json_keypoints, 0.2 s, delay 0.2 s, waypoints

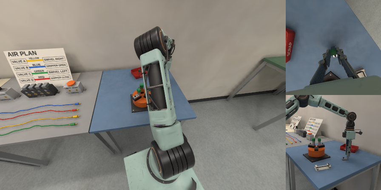R 554 -258 880, 0 0 -100, -64 -77 0, 23. Base. Camera -5 109 1390, 64 -22 -74, -33 -94 0
{"arm": {"points": [553.6, -257.6, 1000.1, 567.8, -241.3, 880.2, 540.4, -274.0, 880.1]}, "base": [0.0, 0.0, 0.000]}

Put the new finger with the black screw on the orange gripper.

{"arm": {"points": [549.5, -253.5, 1021.1, 556.5, -246.4, 901.1, 543.5, -261.9, 901.2]}}
